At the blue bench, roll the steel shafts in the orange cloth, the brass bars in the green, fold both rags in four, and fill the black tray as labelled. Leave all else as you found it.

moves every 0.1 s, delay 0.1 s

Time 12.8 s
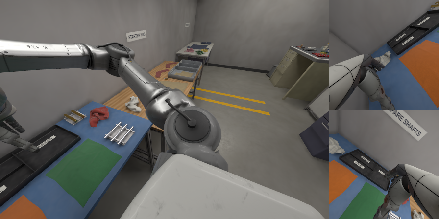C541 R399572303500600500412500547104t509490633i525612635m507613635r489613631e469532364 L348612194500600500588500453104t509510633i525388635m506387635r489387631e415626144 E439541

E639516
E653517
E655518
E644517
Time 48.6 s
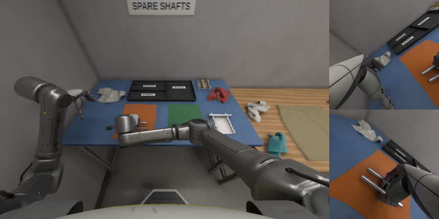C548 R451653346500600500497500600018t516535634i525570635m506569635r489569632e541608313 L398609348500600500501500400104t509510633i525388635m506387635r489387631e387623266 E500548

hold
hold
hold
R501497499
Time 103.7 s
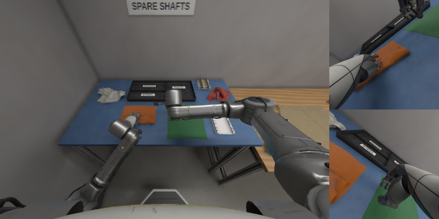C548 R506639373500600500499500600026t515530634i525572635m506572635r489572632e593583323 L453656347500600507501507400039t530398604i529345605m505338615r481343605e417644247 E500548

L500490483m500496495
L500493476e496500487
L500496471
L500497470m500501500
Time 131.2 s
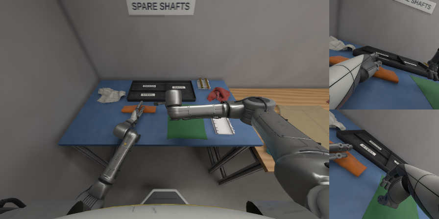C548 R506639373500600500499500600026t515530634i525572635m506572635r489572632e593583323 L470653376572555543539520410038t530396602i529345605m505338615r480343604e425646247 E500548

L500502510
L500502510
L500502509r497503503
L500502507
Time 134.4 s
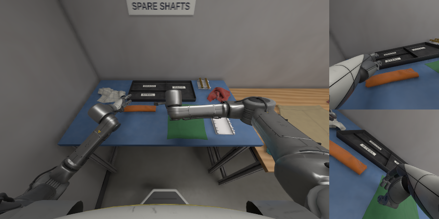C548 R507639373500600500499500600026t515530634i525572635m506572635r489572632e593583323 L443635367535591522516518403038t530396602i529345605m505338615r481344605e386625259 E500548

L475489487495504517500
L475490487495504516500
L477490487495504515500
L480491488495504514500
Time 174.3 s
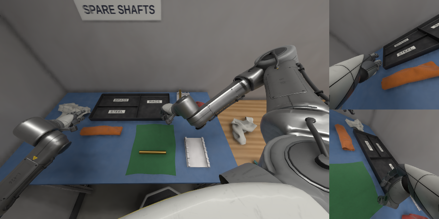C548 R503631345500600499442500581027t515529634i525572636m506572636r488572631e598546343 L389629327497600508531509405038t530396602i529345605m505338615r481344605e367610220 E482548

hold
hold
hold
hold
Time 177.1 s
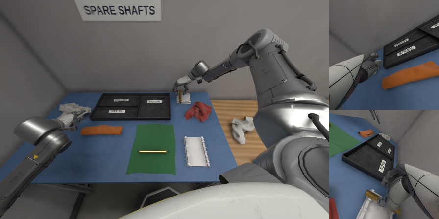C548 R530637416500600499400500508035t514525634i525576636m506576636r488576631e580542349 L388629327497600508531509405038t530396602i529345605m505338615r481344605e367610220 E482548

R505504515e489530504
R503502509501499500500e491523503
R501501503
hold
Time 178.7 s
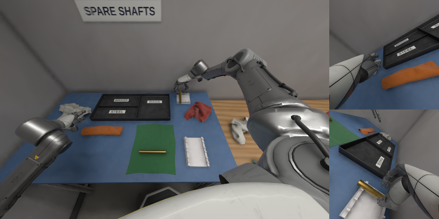C548 R532640422500600500400500504035t514525634i525576636m506576636r488576631e577551350 L389630327497600508531508405038t530396602i529345605m505338615r481344605e368610220 E482548

R500502498
R500505498e498513500
R500507498e499516499
R501509497e500516498
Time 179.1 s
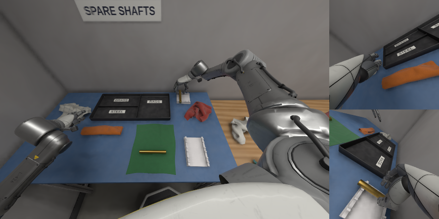C548 R532641422500600500400500504035t514525634i525576636m506576636r488576631e577552350 L389629327497600508531508405038t530396602i529345605m505338615r481344605e368609220 E482548

R501510498
R500512497
R499512498
R500510498e496518498
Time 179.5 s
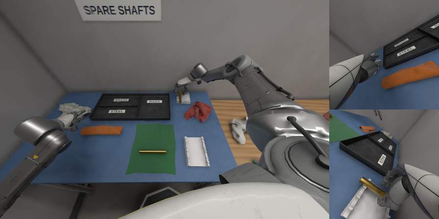C548 R532647422500600500400500504035t514525634i525576636m506576636r488576631e577558350 L388629327497600508531509405038t530396602i529345605m505338615r481344605e367610220 E482548

R500508498e498518497
R501506498501501500500
R500503498
R501501498
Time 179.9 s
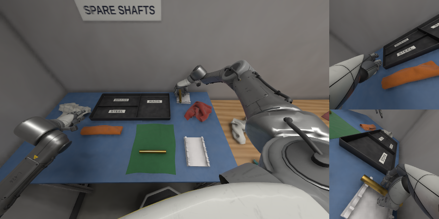C548 R531649422500600500400500505035t514525634i525576636m506576636r488576631e578561349 L388629327497600508531508405038t530396602i529345605m505338615r481344605e367610220 E482548

hold
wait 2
Rt501504500i500496500m500496500r500497500
Rt501506500i500494500m500494500r500495500
Rm500494500
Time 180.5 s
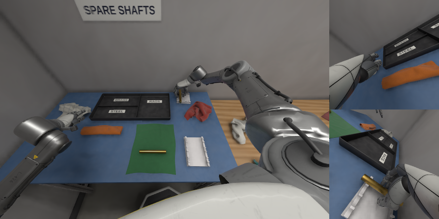C548 R532650422500600500400500505031t515527634i525574636m506574636r488575631e578562349 L388629327497600508531508405038t530396602i529345605m505338615r481344605e367610220 E482548

Rt501504500i500494500m500494500r500495500
Rt501504500i500494500m500494500r500496500
Ri500494500m500494500r500495500
Rt501504500i500499499m500499499r500495500
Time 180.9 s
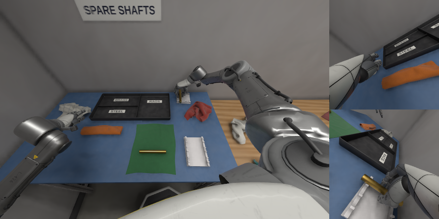C548 R532650422500600500400500505018t516533634i525567636m506567636r488569631e578562349 L389629327497600508531508405038t530396602i529345605m505338615r481344605e367610220 E482548

Rt500499500i500498499m500498499r500495500
Rt501508498i499494498m500496498r500495500
Rt501516495i499489497m500493498r500498499
Rt502523492i498487496m500493497r500496499
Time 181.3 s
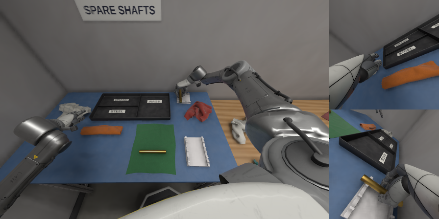C548 R532650422500600500400500505015t516533634i525564635m506565635r488565632e578562349 L389629327497600508531508405038t530396602i529345605m505338615r481344605e368610220 E482548

Rt502522492
Rt502522492
Rt502522493r501496498
Rt502521493m499493498r501495498
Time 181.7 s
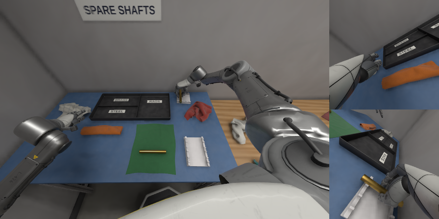C548 R532650422500600500400500505013t516535634i525564635m507564635r488565632e578562349 L389629327497600508531508405038t530396602i529345605m505338615r481344605e367610220 E482548

Rt502521493r500496498
Rt502521493
Rt502522492
R500497499t502522492m500494497r500497499
R500495499t502522492
R500492498t501522492
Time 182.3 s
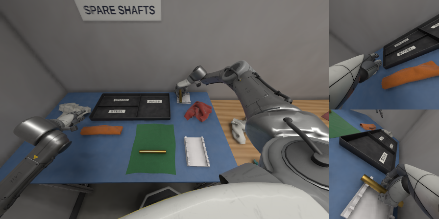C548 R532650422500600500400500505013t516535634i525564635m506564636r488565631e578562349 L389629327497600508531508405038t530396602i529345605m505338615r481344605e367610220 E482548

R501490498t501521492
R500488498t501521492
R500487498t501521492
R499488498t501521493
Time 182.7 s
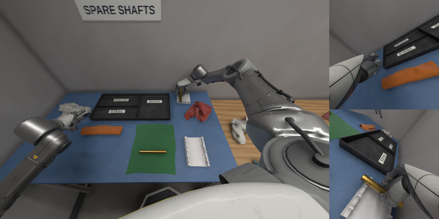C548 R532647422500600500400500505013t516535634i525564635m506564635r488565631e579559349 L389629327497600508531508405038t530396602i529345605m505338615r481344605e367610220 E482548

R500491498t501521493
R500494498t501521493
Rt501521493
Rt501522493
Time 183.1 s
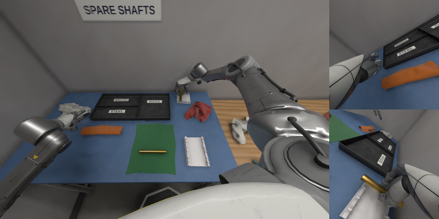C548 R531644422500600500400500505013t516535634i525564635m506564635r488565631e580557349 L388629327497600508531508405038t530396602i529345605m505338615r481344605e367610220 E482548

R501497498t501522493
Rt501522492
Rt501521492
R500497498t501522492
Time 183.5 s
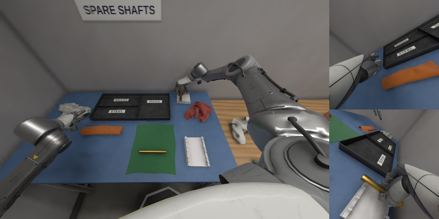C548 R532644422500600500400500505013t516535634i525564635m506564635r488565631e580557349 L389629327497600508531508405038t530396602i529345605m505338615r481344605e367610220 E482548

R500496498t501521492
R500494498t501521492r500496499
R500492497t501521492m500494498
R499491496t500521493
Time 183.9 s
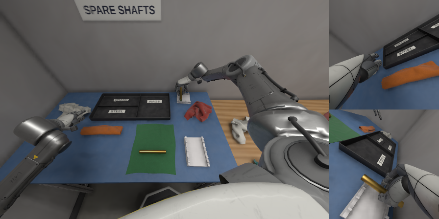C548 R532644422500600500400500505013t516535634i525564635m506564635r488564631e580556349 L389629327497600508531508405038t530396602i529345605m505338615r481344605e367610220 E482548

R498490493500501500500t500521493
R497488489t500521493
R497487485500502500500t500522492
R496487482500503500500t500522492
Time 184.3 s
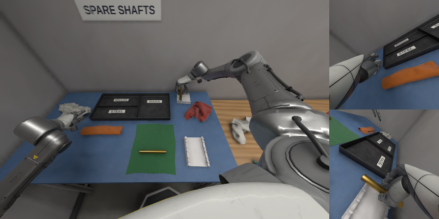C548 R531640419500600500400500506013t516535634i524564635m506564636r488564631e584549348 L389629327497600508531508405038t530396602i529345605m505338615r481344605e367610220 E482548

R496487479500504501500t500522492
R495487476500504501500t500522492
R494488472499504500500t500522492
R492489470499505500500t500522492
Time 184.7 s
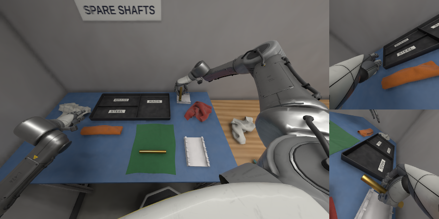C548 R529636411500600501401500512013t516535634i524564635m506564636r488564631e592541345 L388629327497600508531508405038t530396602i529345605m505338615r481344605e367610220 E482548

R491490469499506500500t500522492
R491492469500507500500t500522492
R490493469500508501500t500522492
R490494470500509501500t500522492
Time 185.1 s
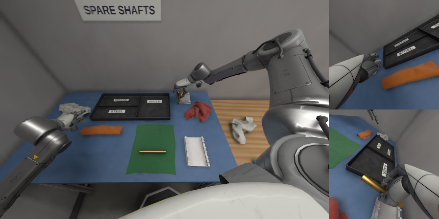C548 R526633399500600501402500521013t516535634i524564635m506564636r488564631e598533341 L388629327497600508531508405038t530396602i529345605m505338615r481344605e367610220 E482548

R489494472499509500500t500522492r501496498
R487496472499510500500t500522492
R486497473500511500500t500522492
R486498473500512500500t500522492r500497499
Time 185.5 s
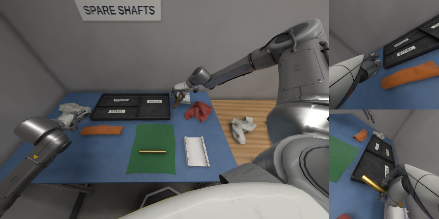C548 R521632387500600500406500535013t516535634i524564635m506564636r489564631e600528339 L388629327497600508531508405038t530396602i529345605m505338615r481344605e367610220 E482548

R486498473500513500500t500522492m500495498
R485498474500514500500t499522492
R485499474500514500500t499522492
R484499474500514500500t499522492
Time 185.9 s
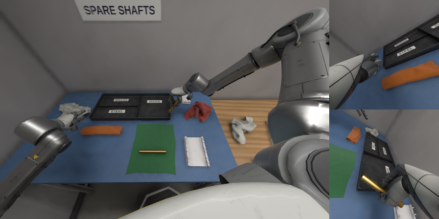C548 R516632379500600500413500550013t516535634i524564635m506564636r489564631e597523340 L388629327497600508531508405038t530396602i529345605m505338615r481344605e367610220 E482548

R485500474500514500500t499522492
R485499475500514500500t499522492e489503506
R485500474500514500500t499522492e491510507
R486500473500513500500t499521492e491513507
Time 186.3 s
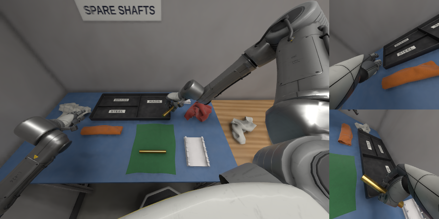C548 R510633368500600500426500567013t516535634i524564635m507564636r489564631e592522342 L389629327497600508531508405038t530396602i529345605m505338615r481344605e368610220 E482548

R485499474500513500500t499522492i499489496e488516508
R486500475500513500500t499522492e488517509
R487499477500512500500t499522492e488518509
R488499479500511500500t499521492e487519508
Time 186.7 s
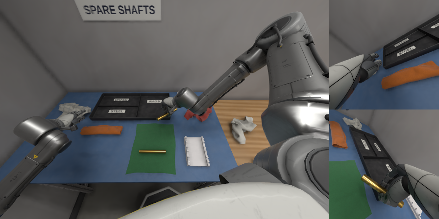C548 R503634357500600500442500581013t516535634i525564635m507564636r489564631e588530346 L388629327497600508531508405038t530396602i529345605m505338615r481344605e368610220 E482548

R490499481500510500500t499521492e484515507
R492499484500508500500t499521492e484507507
R493499488500506500500t499522492e484503506
R495499491500504500500t499521492
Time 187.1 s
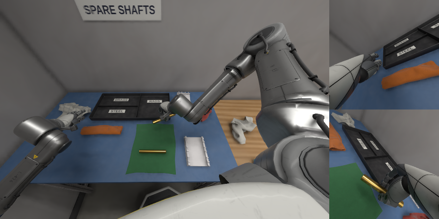C548 R500633351500600500452500588013t516535634i525564635m507564636r489564631e583533348 L388629327497600508531508405038t530396602i529345605m505338615r481344605e367610221 E482548

R497499493500503500500t499521492r500496498
R499498496t499521492
Rt499521493
Rt499521493r500497499
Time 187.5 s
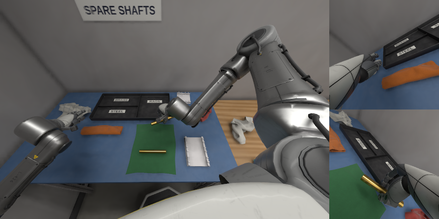C548 R498634348500600500456500590013t516535634i525564635m507564636r489564631e580535349 L389629327497600508531508405038t530396602i529345605m505338615r481344605e368610220 E482548

Rt499521493
Rt499522492
Rt499522492
Rt499522492
Rt499521492
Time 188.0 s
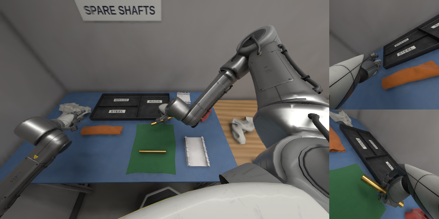C548 R498634348500600500456500590013t516535634i525564635m507564636r489564631e580535349 L389629327497600508531508405038t530396602i529345605m505338615r481344605e368610220 E482548

Rt499521492
Rt499521492
R501499499t499521493
Rt499521493
R501498499t499521493 B499500499
Rt499522493 B493501494
Rt499522492 B481502483
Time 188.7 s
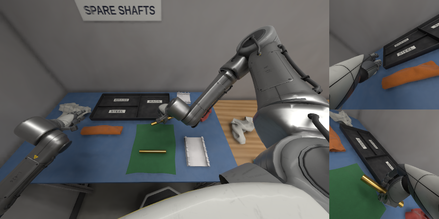C548 R498634348500600500456500590013t516535634i525564635m507564636r489564631e581535348 L389629327497600508531508405038t530396602i529345605m505338615r481344605e368610220 E482548

Rt499521492 B466504470
Rt499521492 B453507459
Rt499521492 B443509452
Rt499521492 B438509447
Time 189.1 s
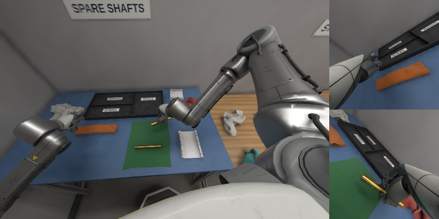C549 R499634347500600500456500590013t516535634i525564635m507564636r489564631e583534343 L389629326497600508531508405038t530396602i529345605m505338615r481344605e368610218 E482548

R499499500t499521492 B436510445
Rt499521493 B439510447
Rt499521493 B445509451
Rt499521493 B455506460
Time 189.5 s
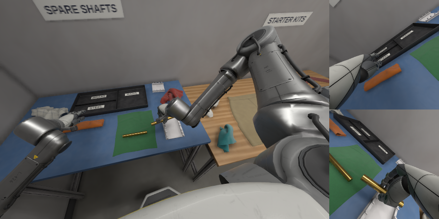C548 R498634349500600500456500590013t516535634i525564635m507564636r489564631e579535349 L388629327497600508531509405038t530396602i529345605m505338615r481344605e367610221 E482548

Rt499522492 B467504471
Rt499522492 B481502484
Rt499522492
Rt499521492
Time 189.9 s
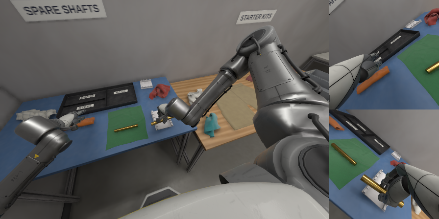C548 R498634350500600500456500590013t516535634i525564635m507564636r489564631e579535351 L388629329497600508531509405038t530396602i529345605m505338615r481344605e367610223 E482548

Rt499521492
Rt499521492
Rt499521493
Rt499521493
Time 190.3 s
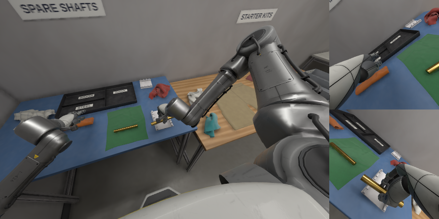C548 R498634348500600500456500590013t516535634i525564635m507564636r489564631e580535348 L389629327497600508531508405038t530396602i529345605m505338615r481344605e368610220 E482548

Rt499521493
Rt499521493
Rt499522492
Rt499522492
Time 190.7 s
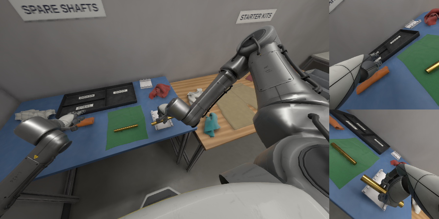C548 R498634349500600500456500590013t516535634i525564635m507564636r489564631e580535349 L388629327497600508531508405038t530396602i529345605m505338615r481344605e368610221 E482548

Rt499521492 E502500
Rt499521492 E518500
Rt499521492 E546500
Rt499521493 E573500
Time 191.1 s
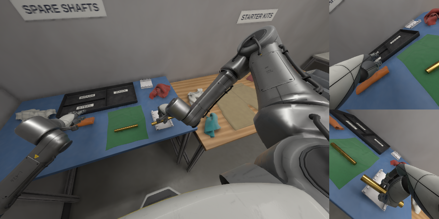C548 R502634349500600500459500591013t516535634i525564635m507564636r489564631e584535347 L392629331498600508528509405038t530396602i529345605m505338615r481344605e367610225 E484548

Rt499521493 E586500
Rt499521493 E575500
Rt499521493
Rt499522492
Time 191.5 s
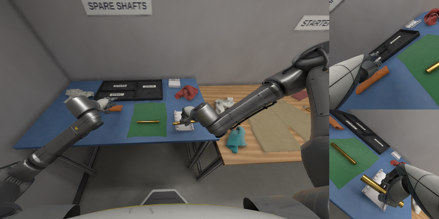C548 R539634343500600500490500599013t516535634i525564635m507564636r489564631e616535315 L429629360500600508497508400038t530396602i529345605m505338615r481344605e373610267 E502548

Rt499522492
Rt499521492
Rt499521492
Rt499521493
Rt499521493
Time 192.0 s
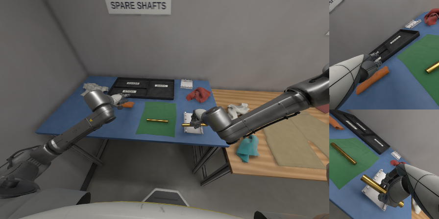C548 R545634341500600500495500600013t516535634i525564635m507564636r489564631e620535309 L435629364501600508492508401038t530396602i529345605m505338615r481344605e375610274 E505548

R499498499t499521493
R495499500t499521493
R490500501500501500500t499522492
R482501502t499522492
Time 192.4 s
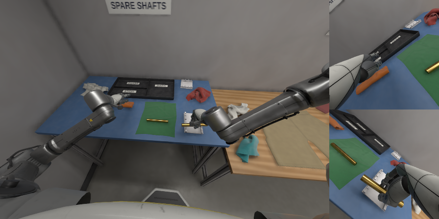C548 R543634341500600500495500600013t516535634i525564635m507564636r489564631e618536311 L435629364501600508492508401038t530396602i529345605m505338615r481344605e374610274 E505548

R474502504500502500500t499521492
R468502505500502500500t499521492e466506522
R464503506501502500500t499521492e464506523
R463503506501502500500t499521493e462508521
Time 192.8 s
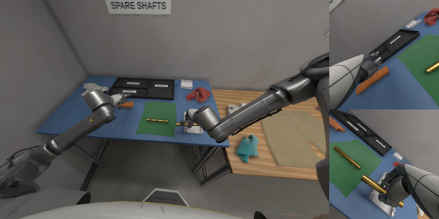C548 R532636343500600500498500600013t516535634i525564635m507564636r489564631e606538319 L435629364501600508492508401038t530396602i529345605m505338615r481344605e375610274 E505548

R463503506500503500500t499521493e463508519
R464503506500503500500t499521493e462507517
R464503506t499521493e462508515 Le501499501
R464503506501502500500t499522492e464508513
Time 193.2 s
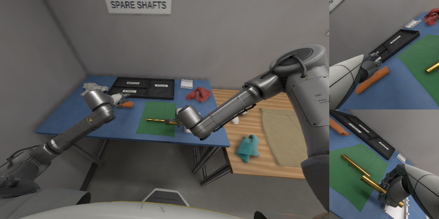C548 R519638345500600499501501600013t516535634i525564635m507564636r489564631e595540324 L436629364501600508492508401038t530396602i529345605m505338615r481344605e375610274 E505548

R464503506501502500500t499522492e464509511
R464503506501502501500t499521492e465508509
R465504505500502501500t498521492
R468505504500502500500t498521493
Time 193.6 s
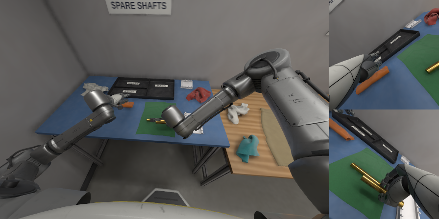C548 R502641348500600500504500600013t516535634i525564635m507564636r489564631e576545329 L436629364501600508492508401038t530396602i529345605m505338615r481344605e375610274 E505548

R471506503t498521493
R475508502501501500500t498521493e475511502
R480509501t498522493i498490497e479512501
R487510500t498522492e486512500
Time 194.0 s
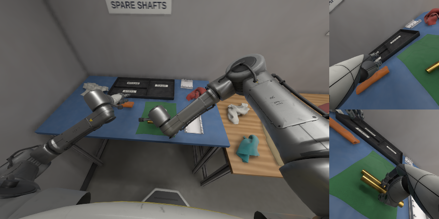C548 R490644350501600500506500600013t516535634i525564635m507564636r489564631e565550330 L436629364501600508492508401038t530396602i529345605m505338615r481344605e375609273 E505548

R493510500t498521492e490510500
R498511499t498521492i499488496e494509500
R500509499t498521492r500496498
R501507499t498521493
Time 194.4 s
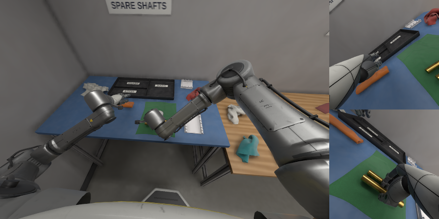C548 R487649350501600500506500600013t516535634i525564636m507564636r489564631e562554330 L436629364501600508492508401038t530396602i529345605m505338615r481344605e375610274 E505548

R501506499t498521492i498489496
R501504498t498521492r500497499
R501502498t498521492
Rt498521492
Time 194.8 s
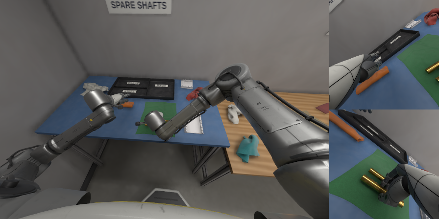C548 R487653350501600500506500600013t516535634i525564636m507564636r489564631e562556330 L436629364501600508492508401038t530396602i529345605m505338615r481344605e375610274 E505548

Rt502522493i498486495m500492497r500499500
Rt502522493
Rt502523493
R501499499t502522493m499493497
